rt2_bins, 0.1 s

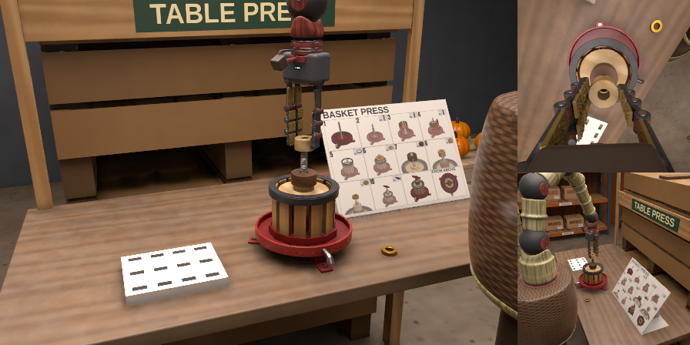R 433 336 264, 1 0 -100, -91 -41 -1, 42. Base. Camera -473 778 526, 89 -33 -32, -35 -94 -2

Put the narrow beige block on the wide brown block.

0 127 128 123 128 128 128 192 128 128 128
